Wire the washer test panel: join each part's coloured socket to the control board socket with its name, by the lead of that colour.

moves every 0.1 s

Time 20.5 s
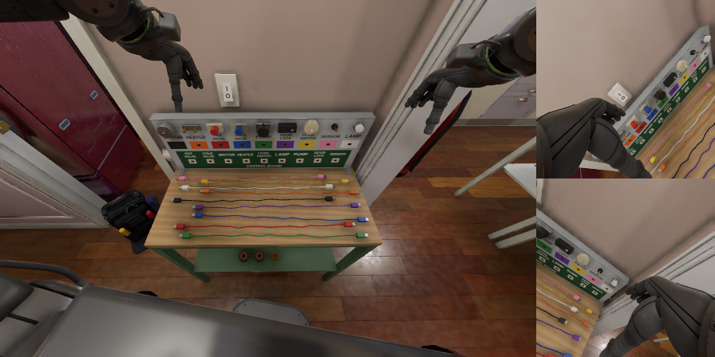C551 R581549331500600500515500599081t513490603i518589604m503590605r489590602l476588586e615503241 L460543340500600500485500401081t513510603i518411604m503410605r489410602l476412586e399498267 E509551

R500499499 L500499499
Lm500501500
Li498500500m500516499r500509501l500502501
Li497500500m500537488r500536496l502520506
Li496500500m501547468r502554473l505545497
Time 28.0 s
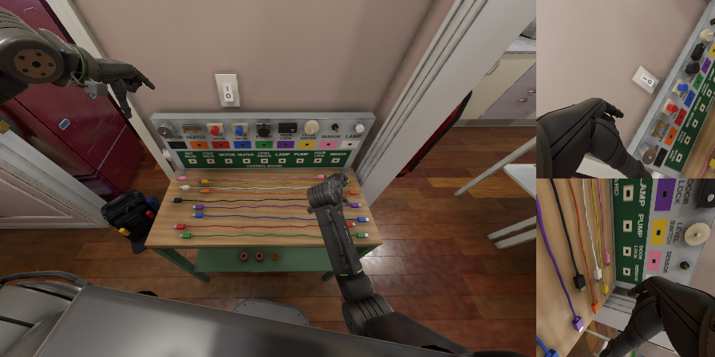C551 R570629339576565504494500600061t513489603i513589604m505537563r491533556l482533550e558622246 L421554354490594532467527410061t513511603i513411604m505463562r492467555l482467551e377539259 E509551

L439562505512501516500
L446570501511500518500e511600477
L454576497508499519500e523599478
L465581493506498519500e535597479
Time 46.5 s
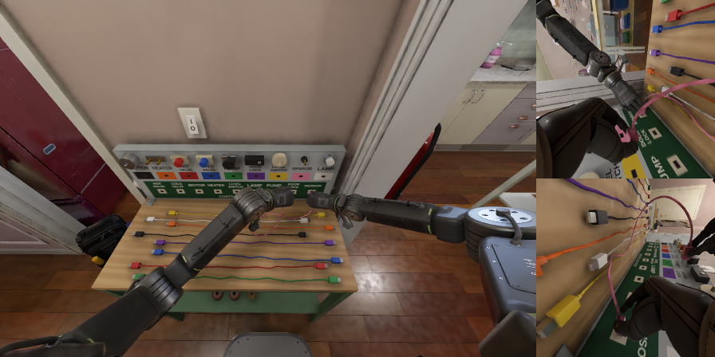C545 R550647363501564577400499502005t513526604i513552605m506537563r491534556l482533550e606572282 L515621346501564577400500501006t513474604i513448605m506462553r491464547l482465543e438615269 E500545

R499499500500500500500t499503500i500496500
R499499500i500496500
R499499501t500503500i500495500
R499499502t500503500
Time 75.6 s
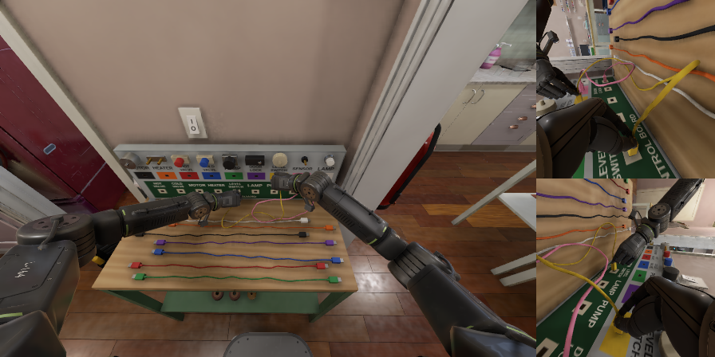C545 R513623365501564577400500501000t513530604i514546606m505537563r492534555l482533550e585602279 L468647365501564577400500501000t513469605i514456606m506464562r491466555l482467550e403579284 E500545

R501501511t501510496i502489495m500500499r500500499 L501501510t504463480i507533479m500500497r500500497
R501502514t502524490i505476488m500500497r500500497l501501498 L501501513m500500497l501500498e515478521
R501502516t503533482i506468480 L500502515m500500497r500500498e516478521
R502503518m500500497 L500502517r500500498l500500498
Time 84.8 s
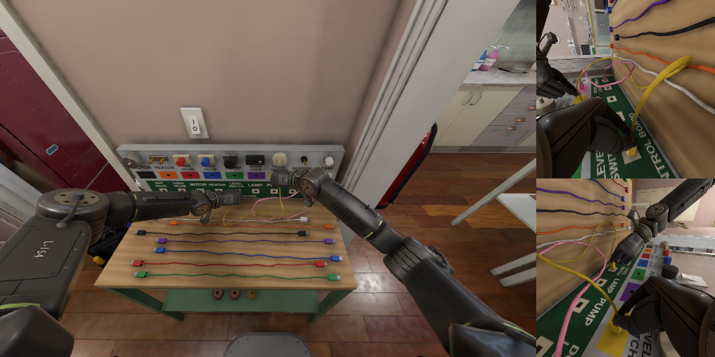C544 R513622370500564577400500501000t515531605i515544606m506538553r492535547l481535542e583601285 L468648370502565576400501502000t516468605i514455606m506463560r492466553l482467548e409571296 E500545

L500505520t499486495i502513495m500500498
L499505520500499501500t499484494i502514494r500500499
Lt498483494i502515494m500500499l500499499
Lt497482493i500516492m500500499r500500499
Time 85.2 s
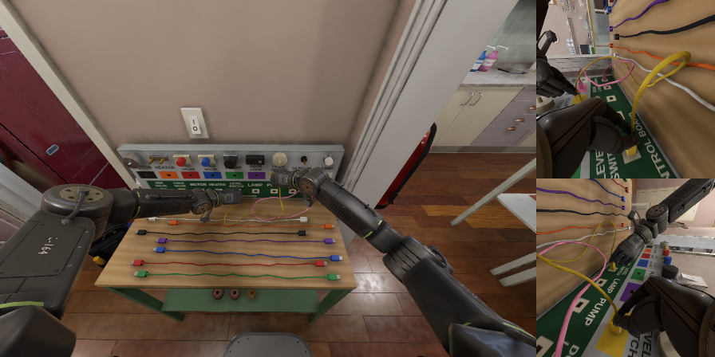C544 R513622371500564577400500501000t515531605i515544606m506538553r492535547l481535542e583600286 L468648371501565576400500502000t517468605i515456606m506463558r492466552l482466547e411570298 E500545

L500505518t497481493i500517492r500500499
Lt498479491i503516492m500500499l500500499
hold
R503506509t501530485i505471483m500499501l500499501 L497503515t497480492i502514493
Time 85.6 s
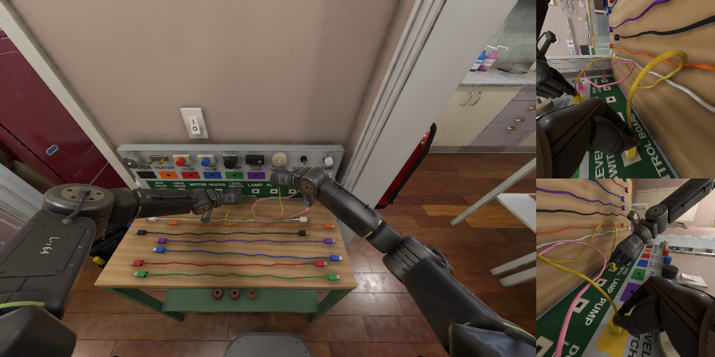C544 R512622371500564577400500501000t515531605i515544606m506538553r492535547l481535542e583600286 L468648371501565576400500502000t518469605i516459604m506463557r492466551l482466546e411570298 E500545

R502506503t500515493i502487493m500499504r500500501l500500502 L497504506t496492496i500501498m500500502r500500501l500500501
R502504496t498496499i499507499m500498507r500499506l501498505 L502503498501499499500t495506499i498488501m499500504r499500503l501501503
R502502490t497489500i498514500m500500506r500499505 L503499493t494512500i497483501m499500505l500501503e477542465
R501498483500502499500t497487500i496515499m500500505r500499503 L502492488500499499500t495513500i497481502r500500503l500501503e478548458
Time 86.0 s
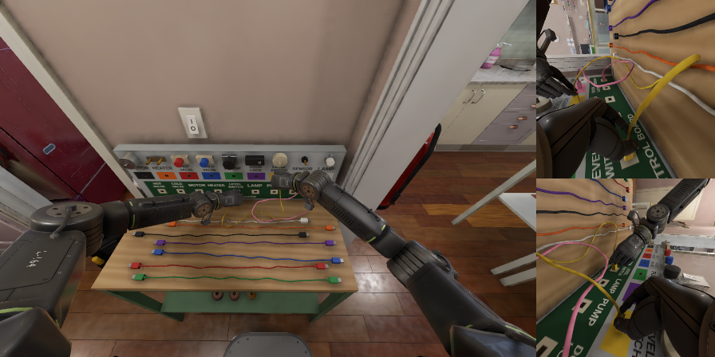C545 R513623365501564577400500501006t513526604i514553605m506537559r492534552l482533547e585601278 L469649366501566576400501501007t515475604i514447605m505464561r491466554l482467548e407576287 E500545

R500492475500504500500t498488501m500500504r500500502 L498484482500495500500t496511500i498488501m500500502e481545457
R500489469500507500500t500496500i499504499m500500502l500500501 L496479479501491501500i499497500e487540459
R501489466500511500500i500499500m500500501r500500502 L498478477502485501500t500501500e494541459
R505491466500515500500l500500501e494522476 L499477477502481501500t501498500e502543460
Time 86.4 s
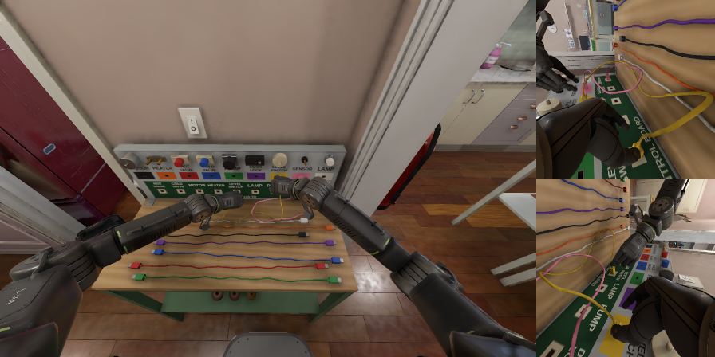C545 R513620356508564576400500510016t513519604i513560605m506537562r492534554l482533548e587605274 L469643359493566575400500491018t512483604i513440605m505464562r492466555l482467550e401591274 E500545

R511495466500518500500t500501500r500500502l500500501 L497477477502477501500r500501501
R518498466501519500500l500500501 L494476475501475500500
R524502468501520500500l500500501 L491478473501475500500
R528505471500520500500 L488480472501475500500
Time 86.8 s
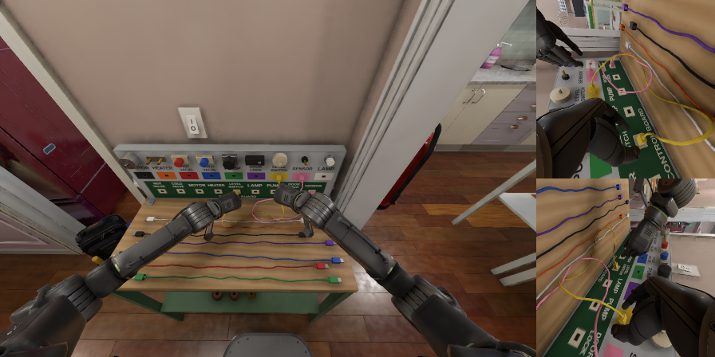C545 R519619345523564573405500531015t513520604i513559605m506537562r492534555l482533549e586612264 L466636351473565571406500465016t513481604i513441605m505464562r492467556l482467550e403603261 E500545

R532509476500520500500 L485485473501476501500
R533510479500520499500 L481489475501476501500
R535512482500520499500 L477493477501476500500
R535512484500519499500 L475496479501476500500
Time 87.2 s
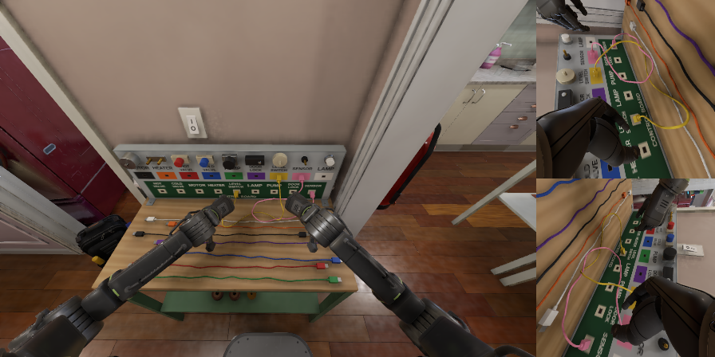C545 R531623338539564566414500551015t513520604i513559605m506537562r492534555l482533550e587616253 L458632343455565561420500440016t513481604i513441605m505464562r492467556l482467550e405609253 E500545

R537512488500519499500 L473498482500476500500
R538512491500519500500 L471500485500476501500
R538511496500520500500 L469502490500477501500
R538511500500520500500 L468502495500477501500
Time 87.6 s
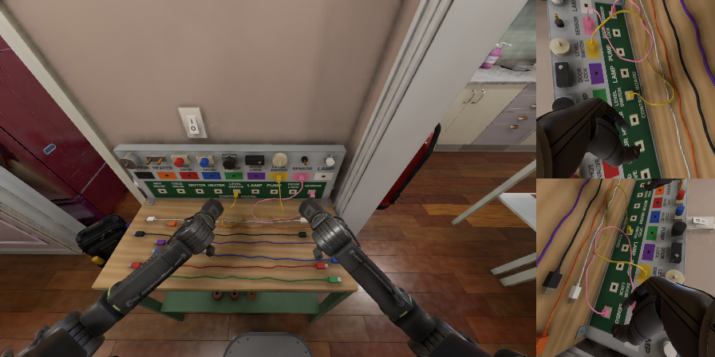C545 R544627336552565556427500569015t513520604i513559605m506537562r492534555l482533550e588618246 L447632338440565547439500421016t513481604i513441605m505464562r492467556l482467550e407612248 E500545

R538511504500519499500 L468503501500477501500
R538511507500519499500 L468503507500477500500
R538510510500519499500 L469504513500477500500e524513507
R537511512500520500500 L470505516500477500500e532516508
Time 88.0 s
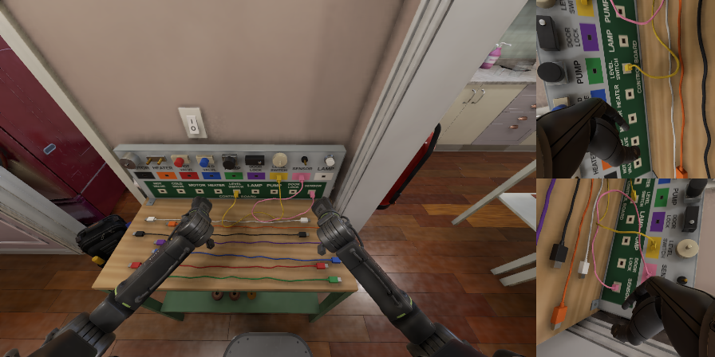C545 R557630338563564543444500583015t513520604i513559605m506537562r492534555l482533550e587619244 L436633340430565529462501407016t513481604i513441605m505464562r492467556l482467550e411614248 E500545

R536513513500520500500 L471508517500477501500e539517509
R535516513500519500500 L473512516500477501500e540515512
R527520510500517499500 L480518513500478501500e542514511
R518523507500516499500e479508503 L489522508500480500500e543513510
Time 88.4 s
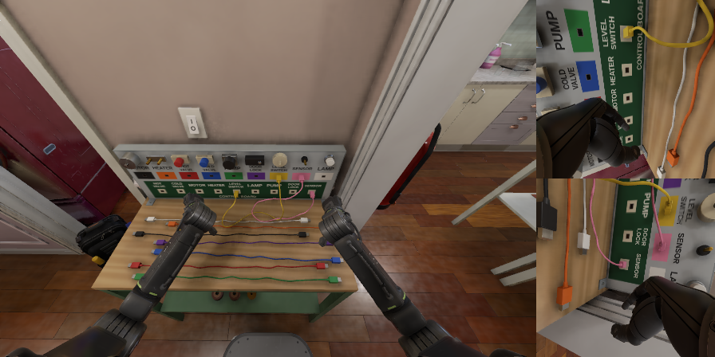C545 R568636342571564528463500593015t513520604i513559605m506537562r492534555l482533550e584620245 L426638344424565509489500401016t513481604i513441605m505464562r492467556l482467550e423620250 E500545

R508522503500512499500e476509499 L497521504500486500500e537510506
R503518501e477508496 L500517502500492500500e528507502
R500511499501503500500 L501510501
hold
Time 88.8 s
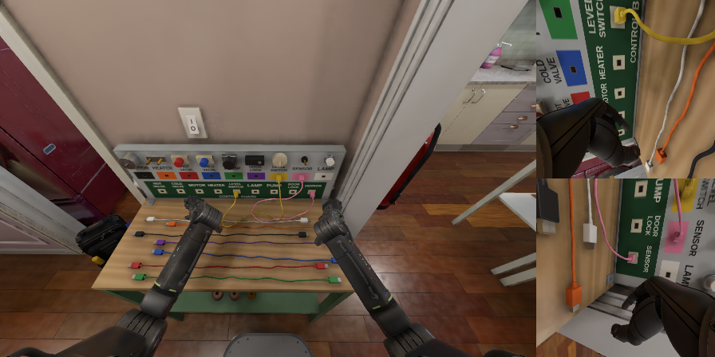C545 R569642342574564522471500596015t513520604i513559605m506537562r492534555l482533550e577623244 L425643344424565501499500400016t513481604i513441605m505464562r492467556l482467550e433623251 E500545

R500501499
hold
L501500499
hold
B500502500
B500512500
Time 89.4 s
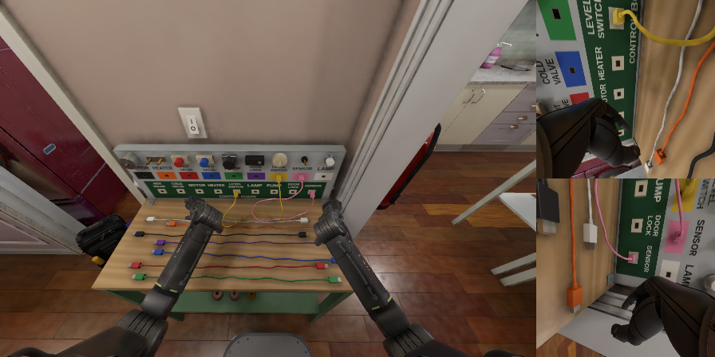C545 R569642342573564522471500596015t513520604i513559605m506537562r492534555l482533550e576623244 L426643345424565501499500400016t513481604i513441605m505464562r492467556l482467550e433623251 E500545

B500526500
B501541500
B501552500
B501559500
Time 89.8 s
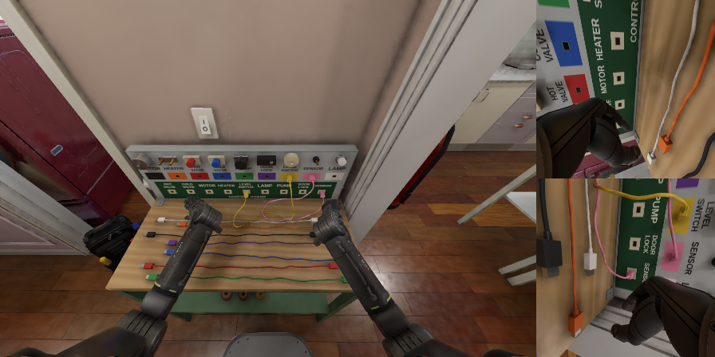C545 R568642342573564522471500596015t513520604i513559605m506537562r492534555l482533550e575623244 L425643345424565501499500400016t513481604i513441605m505464562r492467556l482467550e432623251 E500545

B501560500
B501556500
B500548499
B500537500
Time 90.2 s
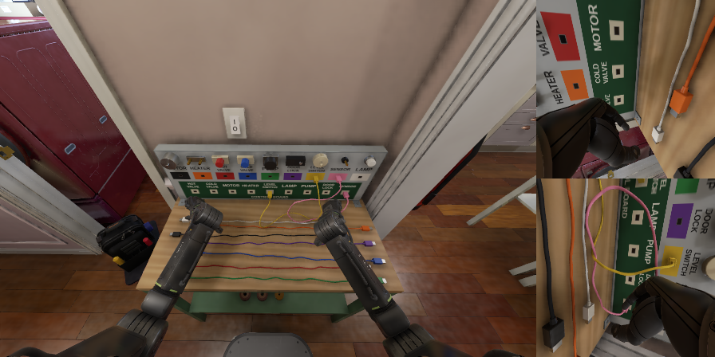C545 R570642342574564522471500596015t513520604i513559605m506537562r492534555l482533550e578623244 L426644345424565501498500400016t513481604i513441605m505464562r492467556l482467550e435623251 E500545

L503498499 B500523500
hold
hold
hold
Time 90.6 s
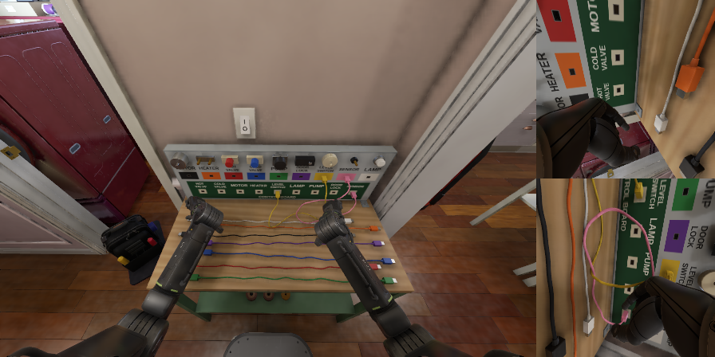C545 R570642342574564522471500596015t513520604i513559605m506537562r492534555l482533550e578623244 L427643345424565501498500400016t513481604i513441605m505464562r492467556l482467550e435623251 E500545

hold
hold
hold
hold
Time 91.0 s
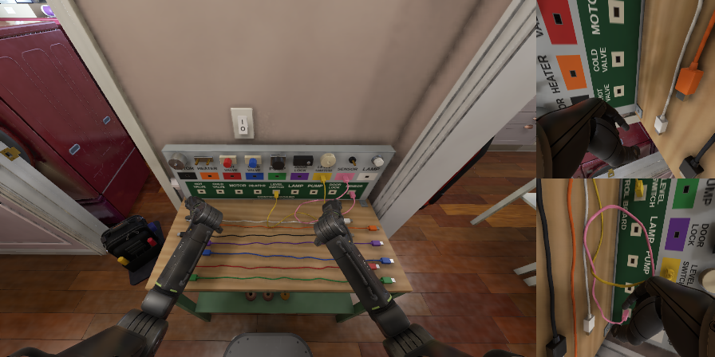C545 R569642342574564522471500596015t513520604i513559605m506537562r492534555l482533550e577623244 L426643345424565501499500400016t513481604i513441605m505464562r492467556l482467550e434623251 E500545

hold
hold
hold
hold
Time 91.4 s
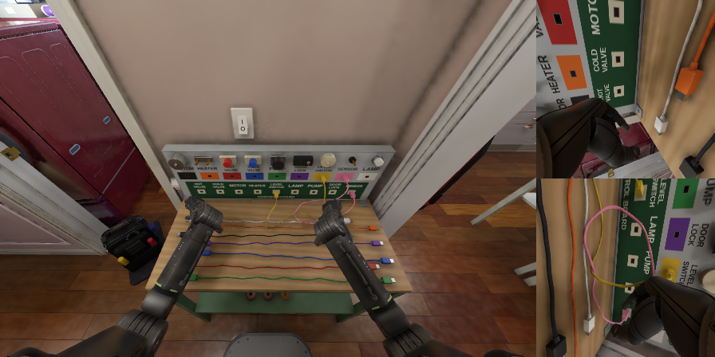C545 R569642342573564522471500596015t513520604i513559605m506537562r492534555l482533550e576623244 L426643345424565501499500400016t513481604i513441605m505464562r492467556l482467550e433623251 E500545

R508503502500505500500 L499503501
R517508506500511500500 L498506503e507501501
R527512510500518500500e482502514 L498510505
R532515512500521500500e479501518 L498513506
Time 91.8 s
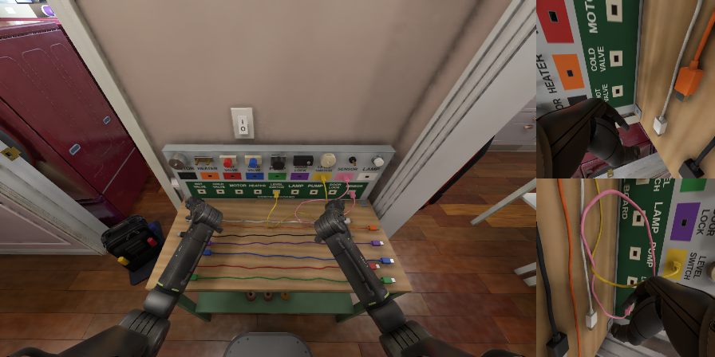C545 R574644344575564515481500598015t513520604i513559605m506537562r492534555l482533550e574623246 L425645346424565501499500400016t513481604i513441605m505464562r492467556l482467550e435623251 E500545

R529513510500520500500e483500518 L498512506500500501500
R523510507500515500500e489498516 L498509504
R513506503500509500500 L499504502
hold
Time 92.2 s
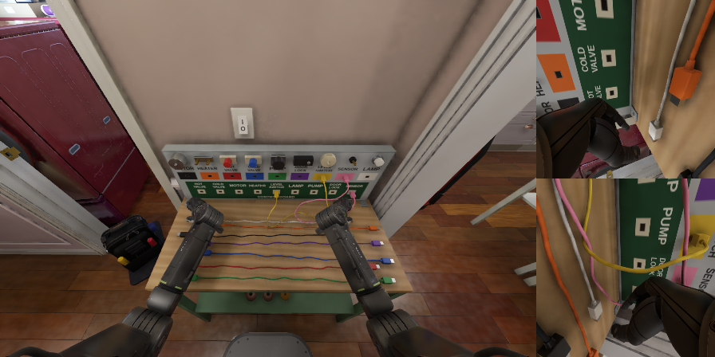C545 R582648346577564500500500600015t513520604i513559605m506537562r492534555l482533550e570623251 L425649347423564501499500400016t513481604i513441605m505464562r492467556l482467550e436623252 E500545

hold
hold
hold
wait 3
R499505499 L500506499
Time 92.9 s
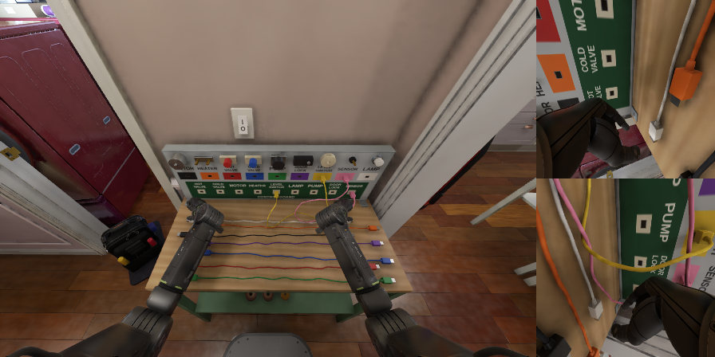C545 R583649346577564499501500600015t513520604i513559605m506537562r492534555l482533550e569623251 L425649347423564501499500400016t513481604i513441605m505464562r492467556l482467550e435623252 E500545

R499513499 L500513499500499500500
R499521499 L500522499
R499525499 L500525499
R499522499 L500523499
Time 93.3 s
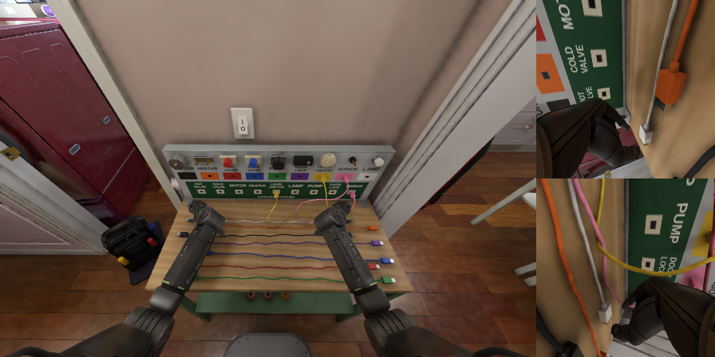C545 R582654346577564499501500600015t513520604i513559605m506537562r492534555l482533550e569623251 L425655348423564500500500400016t513481604i513441605m505464562r492467556l482467550e436623252 E500545

R500517499 L500518499
R500510499
hold
hold
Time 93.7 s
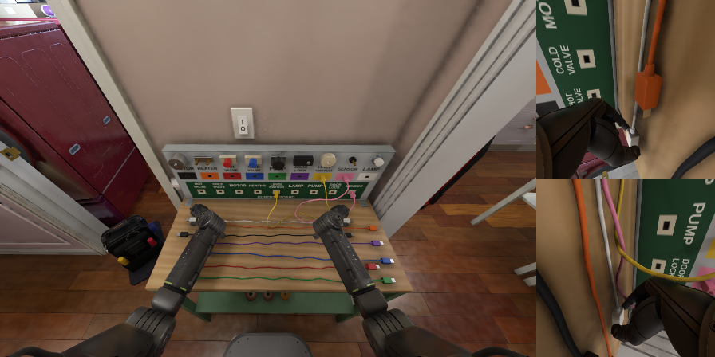C545 R582659346577564499501500600015t513520604i513559605m506537562r492534555l482533550e568623251 L425659347423564500500500400016t513481604i513441605m505464562r492467556l482467550e437623252 E500545

hold
hold
Rt500505500i500496500 Lt500495500i500506500
Rt500510500i501490500 Lt500490500i500511500
Rt500503500i500497500 Lt500496499i500504499r500500499
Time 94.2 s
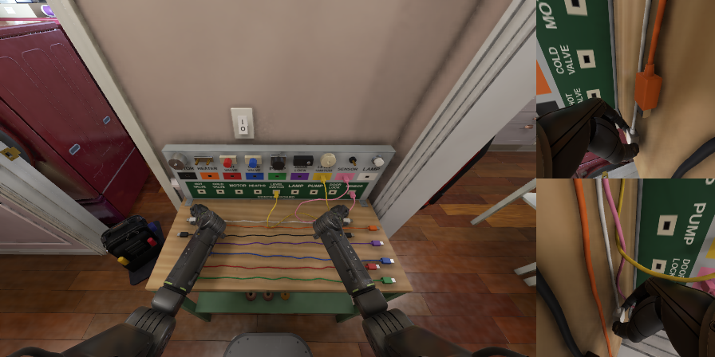C545 R582659346577564499501500600007t513525604i513554605m506537562r492534555l482533550e568623251 L425659347423564500499500400007t513475605i513447606m505464562r492467556l482467550e437623252 E500545

Lt499500500i500502500
Rt500503499i500496499 Lt500498499i501505499
Rt501509498i501491498m500500499r500500498l501500499 Lt501492499i502510498m500500498r500499499l501500499
Rt501513496i502487496m500500497l501500498 Lt501487497i502514496m500500497r500500497l501500498
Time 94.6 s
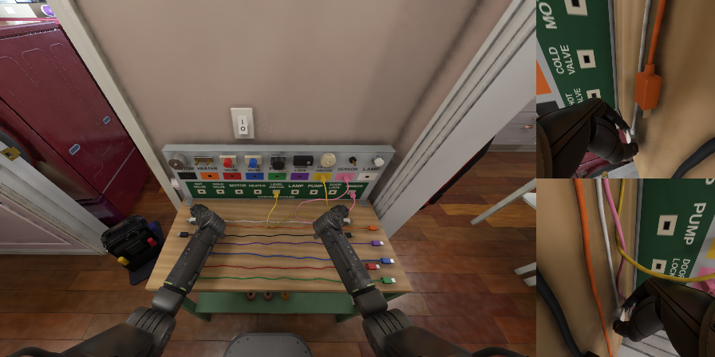C545 R582659346577564499501500600006t513526604i513552605m506537562r492534555l482533549e568623251 L425659347423564500499500400007t512475604i514449605m505464562r492466554l482467549e437623252 E500545

Rt501513496i502488496r500500497
R500499499i502488496m500500497l500500498 L500500499t501486496i501513496m500500497r500500498l501500498
Rm500500497r500500498l500500498e489502498 Lm500500497r500500498l501500498
Rr500500498e481504497 Lr500500498
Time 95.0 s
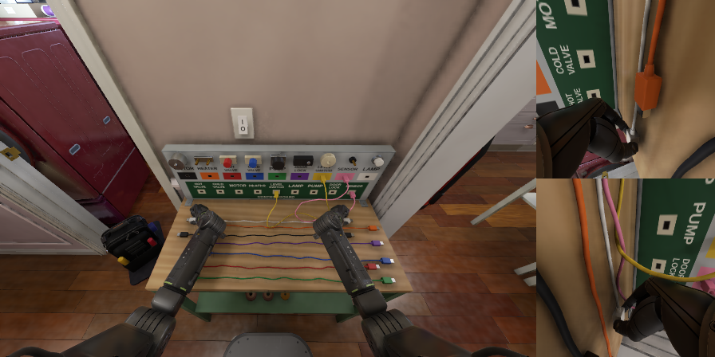C545 R582659346577564499501500600005t513526604i513552605m506537558r492534552l482533547e567623251 L425659347423564500499500400006t512475604i513449606m505463558r492466552l483467547e437623252 E500545

R499496499m500500497r500500498l500500498e478504496 L501492499i502513495m500500497r500500498l500500498
R499490499e483503497 L503481499
R498483499501497500500m500500498r500500498l500501498e493502495 L510467497500503500500m500500497r500500498l500500498
R497477498501492500500m500500498r500500498 L519458494500508500500
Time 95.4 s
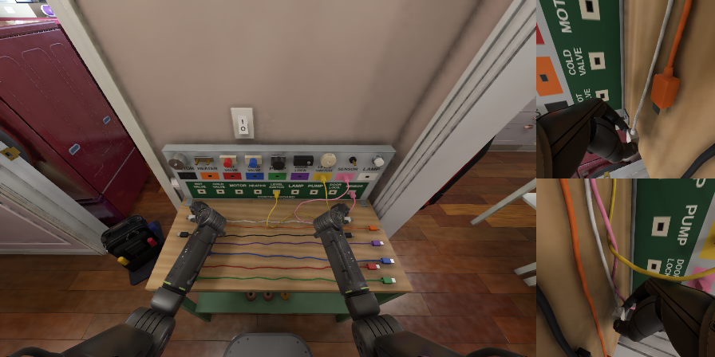C545 R582656346576565501499500600005t513526604i513552605m506537555r492534550l482534544e562625249 L427653347423564502498500400006t512475605i513450605m505463555r492467550l483467545e437623252 E500545

R498473496501486499500 L532456489500514500500
R499470494501481499500m500501498r499501498l500501499 L544460485501519501500t502487496m500499498r499499499l500499499
R501469492501478499500 L554467481501522501500
R504469490501477499500 L559474480501523501500
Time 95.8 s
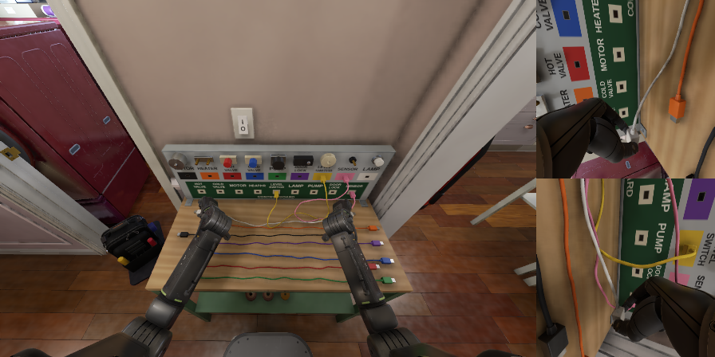C545 R581646345575564517478499598006t513526604i513552605m506538553r491535548l482535543e568625244 L441640343425564518477501403006t512475604i513450605m505462553r491466548l482466544e436624247 E500545

R507471488501476499500 L562479481501524501500
R509472486501476499500 L564482483501524501500i502512496r500499499l500499499
R511472485501476499500 L565485486501524501500e506501499
R512473484500476499500 L566488489500524501500e508500504
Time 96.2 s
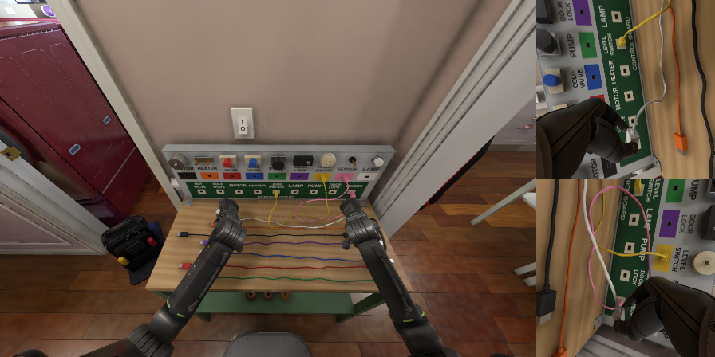C545 R584637342568562538452498588006t513526604i513552605m506538553r491535548l482535543e584622236 L462634339432563539451501413006t512475604i513449605m505462553r491465548l482465543e438625244 E500545

R514474484500476500500 L566491493500524500500e510500508
R515474486500476500500 L567492496500524500500e513499511
R518475489501476500500 L567494499501524500500e514498515
R520475494501476499500r500501499 L567496501501524500500
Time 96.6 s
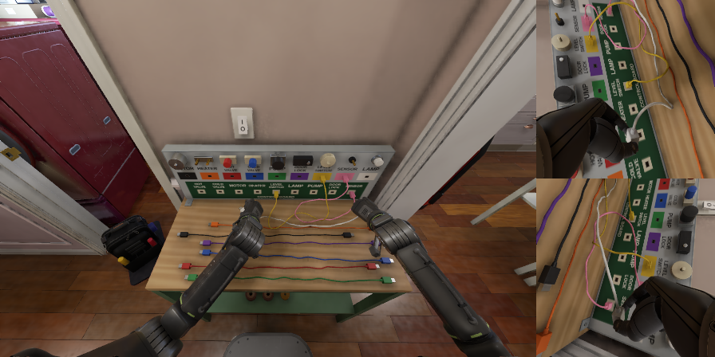C545 R588629338556562556430499571006t513526604i513552605m506538553r491535548l482535543e604610229 L485632338444562556430501429006t512475604i513449606m505462553r492465547l482465543e441625247 E500545

R521478501501476499500 L566498503501524500500
R522482509500476500500 L566500505501524500500
R521486516500476500500 L565501507501524500500
R520490520500476500500e538418532 L565502510501525500500
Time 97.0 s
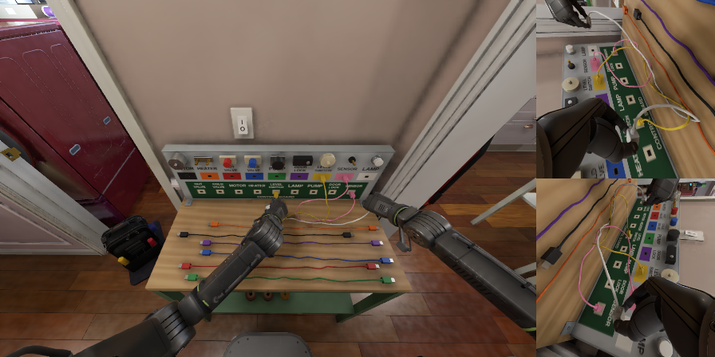C545 R594623342538561569413499549006t513526604i513552605m506538553r491536547l482535543e622587231 L507631341461561569413501450006t512475604i513449606m505462553r492465547l482465543e447624254 E500545

R520493519500479500500e524433533 L558504511500522500500
R522494517501484500500e513452527 L547505512500519500500
R521495515501489499500e504477519 L538506511500516500500
R516494516501488499500e498500514 L533509514501515500500
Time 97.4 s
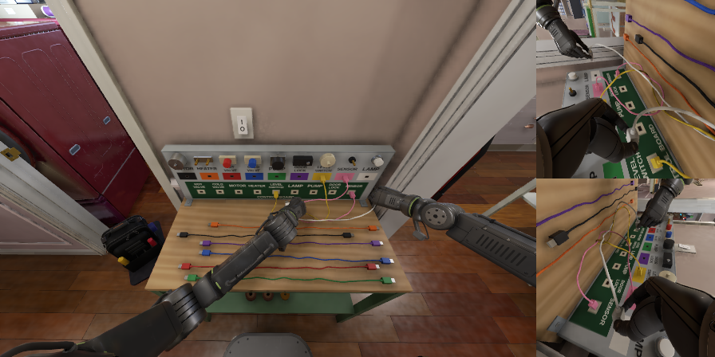C545 R600622348525561575405500531006t513526604i513552605m506538553r491536547l482535543e628569240 L524633345476560576405500470006t512475604i513449606m505462553r492465547l482465543e452620262 E500545

R510496520501484499500e491522516 L528518524501518500500
R506498524501480500500 L522527535500521500500
R504500526502479500500 L512532542500521500500
R501502524502481500500 L503530542500519499500
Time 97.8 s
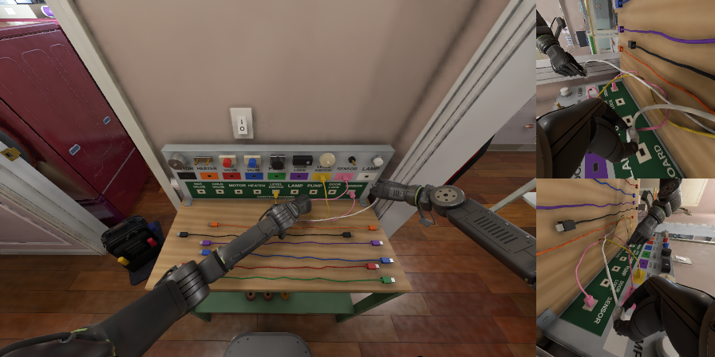C545 R602622356508560580401500510006t513526604i513552605m506538553r491536547l482535543e624577247 L532642355493560580400499492006t512475604i513449606m505462553r492465547l482465543e453614273 E500545

R499502518501487500500 L497523535500513499500t501486496i502514495r500499499
R498500511501492500500 L495515526
R498499505500497500500
R499499501
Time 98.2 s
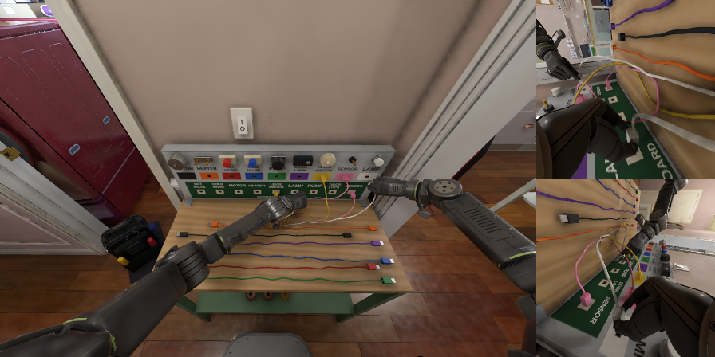C545 R602622360500559580400499501006t513526604i513552605m506538553r491536547l482535543e620583253 L532647363500560580400500500006t512475604i513449605m505462553r492464547l482465543e453607281 E500545

L499500501
hold
hold
hold
hold
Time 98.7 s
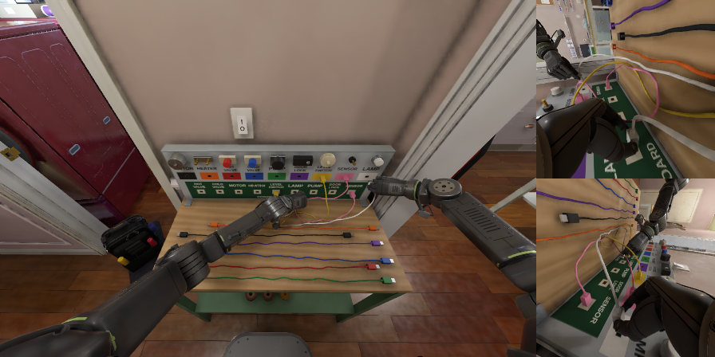C545 R602623360500560580400499501006t513526604i513552605m506538553r491536547l482535543e620583254 L532647364500560580400500500006t512475604i513449605m505462553r492464547l482465543e453607282 E500545

hold
hold
L498499499
R498498499 L497499499
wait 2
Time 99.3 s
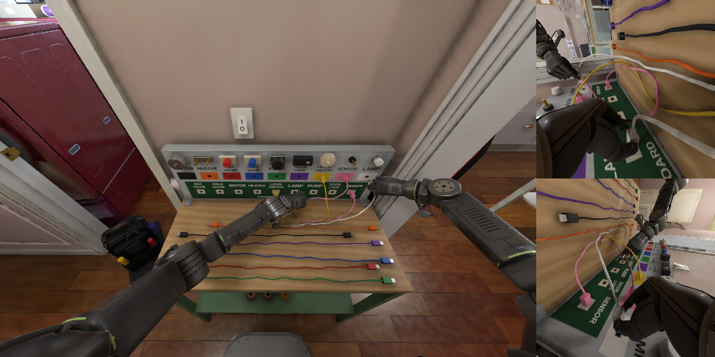C545 R602622360501560580400499501006t513526604i513552605m506538553r491536547l482535543e620583254 L531647364500560580400500500006t512475604i513449605m505462553r492464547l482465543e452607282 E500545

hold
R499499500
R499499507499501500500 L500499502502501499500
R499499515 L501499505
R498499517499501501500 L501499507502500499500
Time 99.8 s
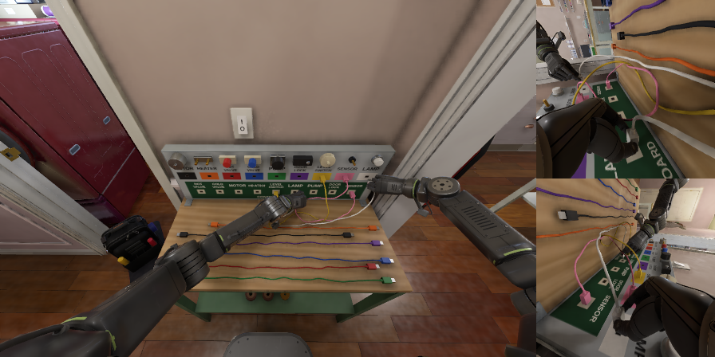C545 R602623362501560580400499502006t513526604i513552605m506538553r491536547l482535543e619583256 L531647365501559581400500501006t512475604i513449605m505462553r492464547l482465543e453606283 E500545

R498499513 L500499507501500499500
R499499508 L500499505
R499498505 L499499504
R499498504 L499499504
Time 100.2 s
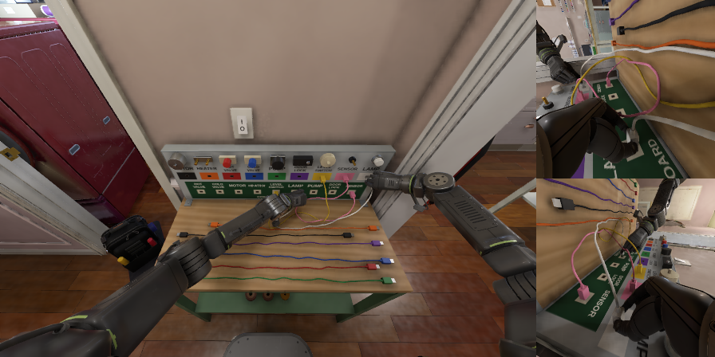C545 R602623366501560580400498502006t513526604i513552605m506538553r491536547l482535543e616584260 L532647367502558581400501501006t512475604i513449605m505462553r492464547l482465543e454605284 E500545

R499498504 L499499505
R499499504
hold
R499500502
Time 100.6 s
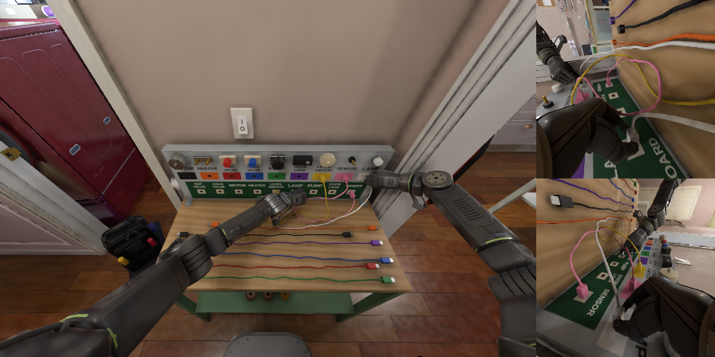C545 R602622368501560580400498502006t513527604i513552605m506538553r491536547l482535543e615585262 L532647369502558581400501501006t513475604i513450605m505462553r492464547l482465543e455604286 E500545

hold
hold
R499499503t501517494i503482493 L499499504t502480493i504519492
R499499505t501521492i504478491 L498499506t502476491i504523490
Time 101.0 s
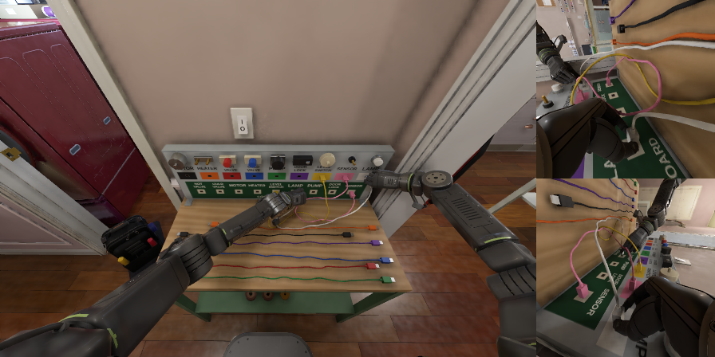C545 R602622368501560580400498502005t514527604i514552605m506538553r491536547l482535543e615585263 L532647369502558581400501501006t514475604i514450605m505462553r492464547l482465543e455604286 E500545

R499499507t501522492 L498499508i504523489
R499500508 L498500509
Rt501522491 L499500508i503523489
hold
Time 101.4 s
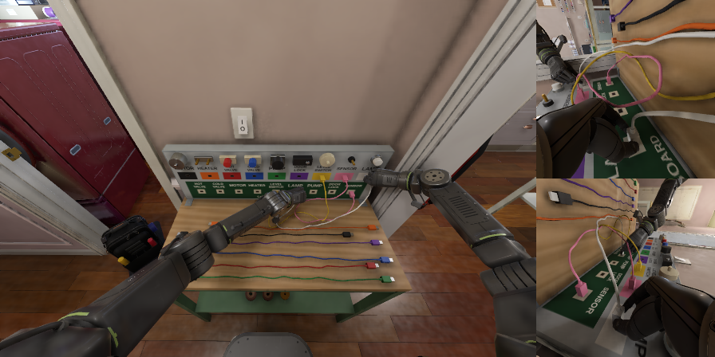C545 R602622370501561580400499502005t514527604i513552605m506538553r491536547l482535543e614585265 L532646371502558581400501501006t514475605i514450605m505462553r492464547l482465543e456602288 E500545

hold
hold
hold
R499501502t499516494i503483493 L498502502i504522490
R499501500t500505498i501494498 L498502500t501482494i503516494m500500502r500501501l500500501
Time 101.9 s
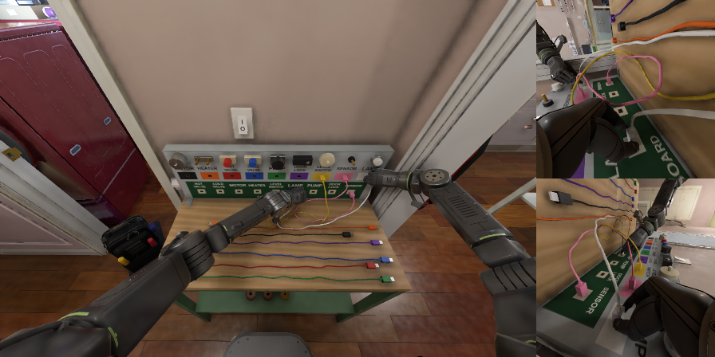C545 R602622370501560580400499502005t514527604i513552605m506538553r491536547l482535543e614585265 L532646371502558581400501501006t514475605i514450605m505462553r492464547l482465543e456602288 E500545

R499501499t500499500i500501500 L498502499t499494498i500503498m500501503r500501503l500501503
R499500498t500499500 L498501498t499502500i499494500m500501508r500502507l501502506
R499499493499500499500t500499500i500502500 L498500493498500500500t499503500i499493500m500501505r500501505l500501504
R499499487497499499500t500499500i500502500 L498499487496500501500t499504500i499494500
